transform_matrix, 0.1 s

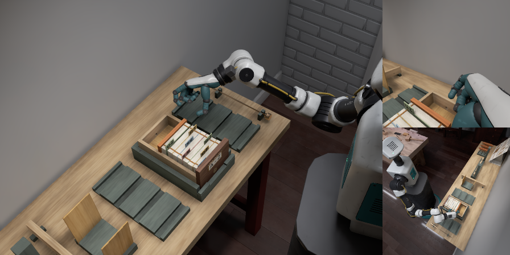R 551 -220 1043, 17 67 -73, 97 0 23, 35, tips 16 11 116, 16 78 110, 6 44 75, -10 40 66, -21 39 60. Base. Camera 162 649 2123, 25 -58 -78, -94 -34 -6
matrix: -0.148 0.974 0.170 0.551 0.745 -0.004 0.667 -0.220 0.651 0.225 -0.725 1.043; gripper: 0.035; thumb: 0.016 0.011 0.116; index: 0.016 0.078 0.110; middle: 0.006 0.044 0.075; ring: -0.010 0.040 0.066; little: -0.021 0.039 0.060
base: 0.000 0.000 0.000

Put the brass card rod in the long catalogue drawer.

matrix: -0.302 0.945 0.125 0.524 0.760 0.159 0.630 -0.256 0.575 0.285 -0.767 1.042; gripper: 0.022; thumb: 0.016 0.022 0.106; index: 0.017 0.068 0.107; middle: 0.006 0.044 0.074; ring: -0.010 0.041 0.067; little: -0.021 0.039 0.061
